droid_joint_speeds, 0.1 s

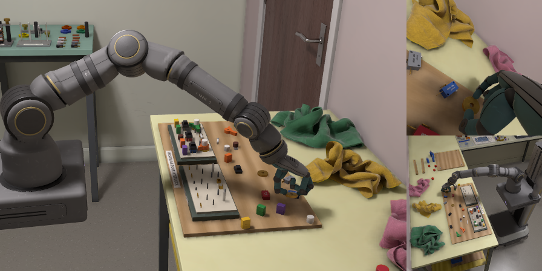R joints -12 58 -46 75 64 31 -34, 640 -165 34, 0 0 -100, 94 -34 0, 12, tips 14 22 91, 15 56 92, 5 38 53. Torso joints 508. Base. Camera 169 -1134 676, 23 88 -43, 97 -23 4

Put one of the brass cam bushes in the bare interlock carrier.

[-0.68, -0.50, -0.50, 0.93, -0.24, -0.16, 0.45, 1.00, 0.000, 0.000, 0.000, 0.000, 0.000, 0.000, 0.000, 0.000, 0.000, -0.001, 0.000, 0.000, 0.00]
